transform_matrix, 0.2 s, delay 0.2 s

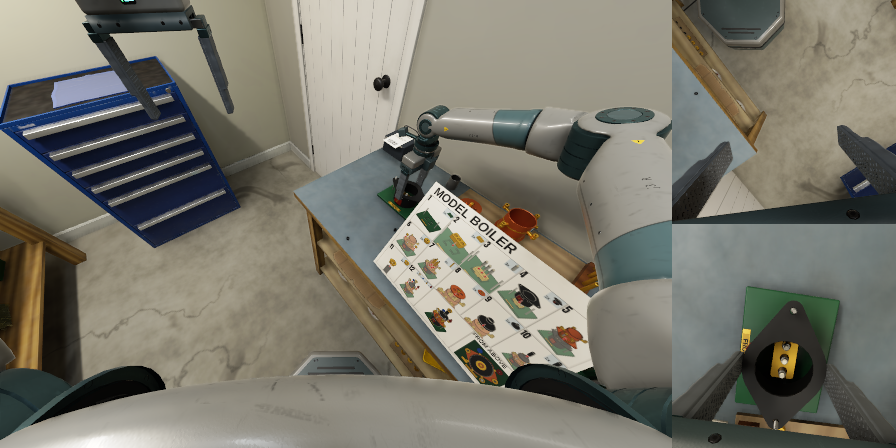R 718 -271 69, 0 0 -100, 58 -81 0, 96. L 568 276 442, 0 0 -100, -16 99 0, 128. Base. Camera 131 0 657, 59 0 -81, 0 -100 0
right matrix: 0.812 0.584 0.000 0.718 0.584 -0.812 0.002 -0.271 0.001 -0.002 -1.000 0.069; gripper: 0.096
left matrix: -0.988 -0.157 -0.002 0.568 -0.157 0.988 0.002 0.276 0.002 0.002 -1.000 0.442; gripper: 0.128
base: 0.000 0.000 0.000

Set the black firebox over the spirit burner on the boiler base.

right matrix: 0.812 0.583 0.002 0.719 0.583 -0.812 0.003 -0.271 0.003 -0.001 -1.000 0.066; gripper: 0.091
left matrix: -0.988 -0.157 -0.002 0.567 -0.157 0.988 0.003 0.276 0.001 0.003 -1.000 0.442
